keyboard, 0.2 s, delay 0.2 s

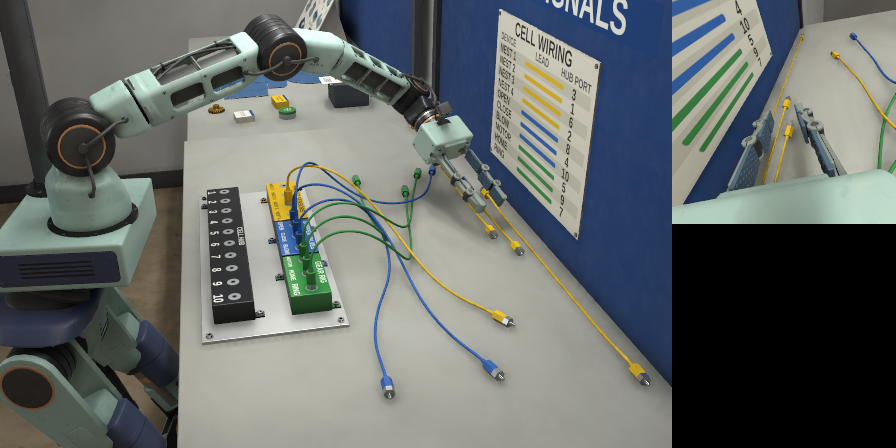R 263 613 1304, 47 50 -73, -84 -1 -54, 40. Base. Camera 687, -1 45 89, 100 3 0

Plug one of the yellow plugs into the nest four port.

> d2 f11 x4
